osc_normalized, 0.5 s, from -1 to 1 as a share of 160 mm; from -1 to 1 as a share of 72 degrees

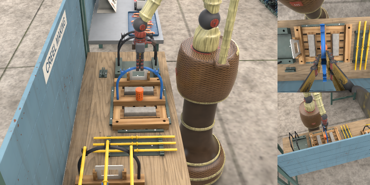R 453 133 302, 0 0 -100, 0 100 0, 15. Base. Camera 532 1703 1324, -4 -79 -61, -100 4 1

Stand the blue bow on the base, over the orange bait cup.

[0.000, 0.003, -0.071, 0.000, 0.000, 0.000, 1.00, 0.000, 0.000, 0.000]
